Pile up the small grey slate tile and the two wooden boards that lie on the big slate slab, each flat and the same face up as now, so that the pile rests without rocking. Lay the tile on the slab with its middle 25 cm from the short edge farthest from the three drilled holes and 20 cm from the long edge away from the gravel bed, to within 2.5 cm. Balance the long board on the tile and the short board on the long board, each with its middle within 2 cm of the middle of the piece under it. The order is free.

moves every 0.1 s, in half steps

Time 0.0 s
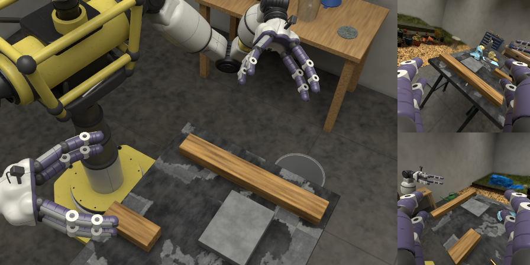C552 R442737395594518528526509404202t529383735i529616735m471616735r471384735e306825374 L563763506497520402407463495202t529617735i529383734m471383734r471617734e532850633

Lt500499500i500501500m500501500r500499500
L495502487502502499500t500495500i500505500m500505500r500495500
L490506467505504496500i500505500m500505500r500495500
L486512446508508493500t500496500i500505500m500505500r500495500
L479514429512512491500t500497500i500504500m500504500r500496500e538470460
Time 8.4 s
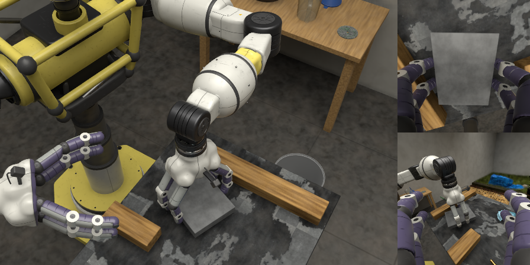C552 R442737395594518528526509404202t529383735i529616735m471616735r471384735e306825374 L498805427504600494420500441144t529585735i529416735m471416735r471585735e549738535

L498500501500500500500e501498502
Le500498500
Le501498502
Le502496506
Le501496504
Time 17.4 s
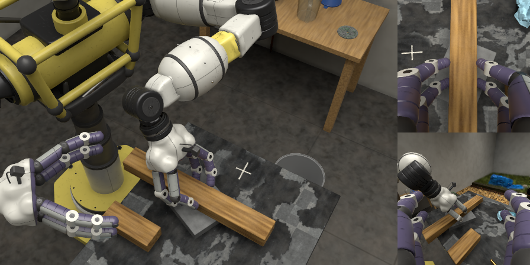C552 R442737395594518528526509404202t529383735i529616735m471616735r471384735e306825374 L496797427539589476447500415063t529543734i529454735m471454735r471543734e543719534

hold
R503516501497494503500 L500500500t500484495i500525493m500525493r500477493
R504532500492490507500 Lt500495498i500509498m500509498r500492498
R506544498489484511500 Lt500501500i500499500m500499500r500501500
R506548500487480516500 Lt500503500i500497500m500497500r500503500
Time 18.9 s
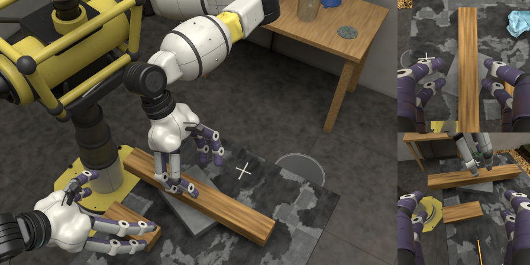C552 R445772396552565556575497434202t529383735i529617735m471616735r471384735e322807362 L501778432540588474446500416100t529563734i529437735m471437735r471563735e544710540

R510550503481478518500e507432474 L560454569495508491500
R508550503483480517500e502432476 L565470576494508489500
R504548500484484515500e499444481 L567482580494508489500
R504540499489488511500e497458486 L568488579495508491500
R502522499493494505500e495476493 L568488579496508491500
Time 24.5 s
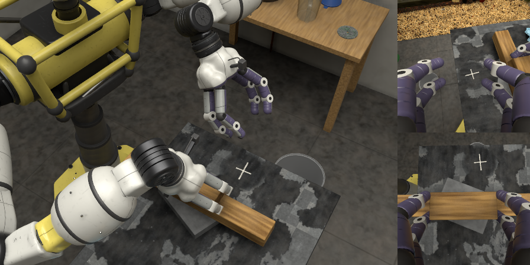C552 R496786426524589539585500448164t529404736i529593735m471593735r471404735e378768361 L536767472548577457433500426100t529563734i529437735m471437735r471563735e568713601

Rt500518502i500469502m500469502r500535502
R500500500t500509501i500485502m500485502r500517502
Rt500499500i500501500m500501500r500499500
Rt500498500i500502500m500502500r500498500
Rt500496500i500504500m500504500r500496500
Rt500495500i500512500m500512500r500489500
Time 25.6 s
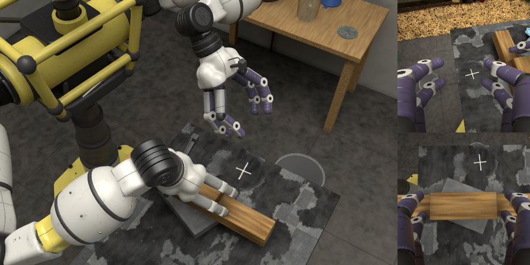C552 R496786426524589539585500448202t529384735i529617734m471617734r471383735e378768361 L536767472548577457433500426100t529563734i529437735m471437735r471563735e568713601

hold
hold
R500488500
R500470500
R499446498502500499500
R499428496505500496500
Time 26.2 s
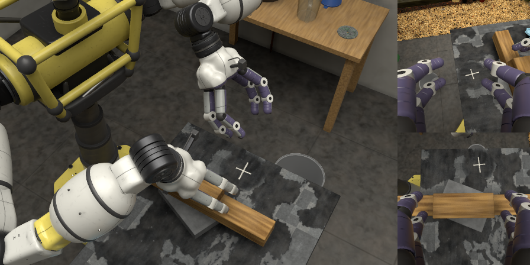C552 R496780426524589540585500448202t529383735i529617734m471617734r471383735e379765361 L536767472548577457433500426100t529563734i529437735m471437735r471563735e568713601

R493416488511500494500
R484416474515500490500
R473430457519500488500
R465452443519500488500
R467468442516500492500
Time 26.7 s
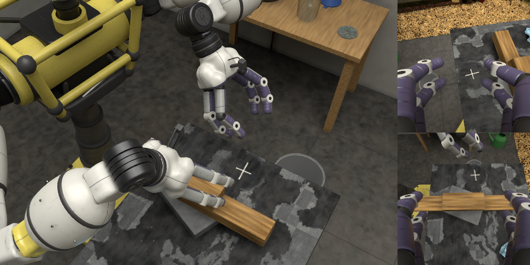C552 R491759417532580551585499448202t529383735i529617734m471617734r471383735e372763358 L536767472548577457433500426100t529563734i529437735m471437735r471563735e568713601

R472478453511500496500
R483488472506500498500
R494498489
hold
hold
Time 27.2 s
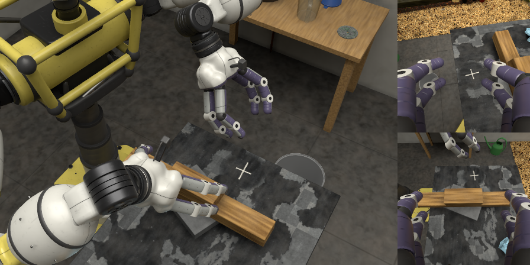C552 R487756411534577555585500448202t529383735i529617734m471617734r471383735e366765356 L536767472548577457433500426100t529563734i529437735m471437735r471563735e568713601

hold
hold
hold
hold
hold
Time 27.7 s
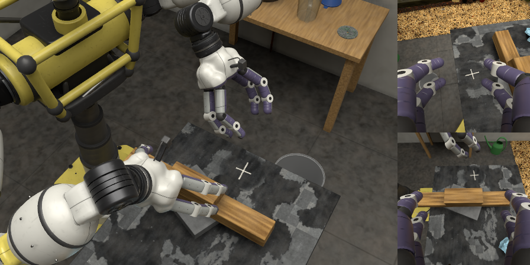C552 R487756411534577555585500448202t529383735i529617734m471617734r471383735e367764356 L536767472548577457433500426100t529563734i529437735m471437735r471563735e568713601

hold
hold
hold
hold
hold
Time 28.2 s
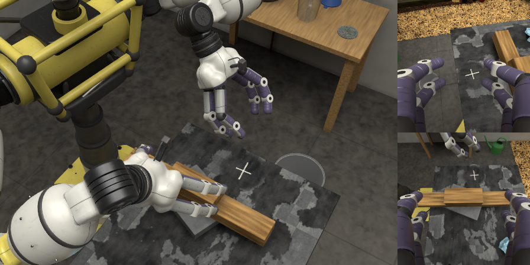C552 R487756411534577555585500448202t529383735i529617734m471617734r471383735e367764356 L536767472548577457433500426100t529563734i529437735m471437735r471563735e568713601

done
